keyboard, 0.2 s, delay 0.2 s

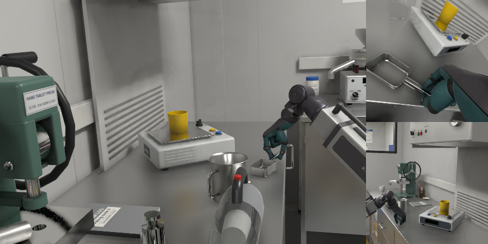R 301 438 1310, 6 98 -21, -79 17 58, 13, tips 15 34 121, 23 62 123, 7 62 123, -8 29 71, -16 30 61. Camera 1315, -1 22 98, 100 6 0

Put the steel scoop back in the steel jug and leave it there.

> a3 r16 s4 i3 l2 x13 ring 0 0 -1
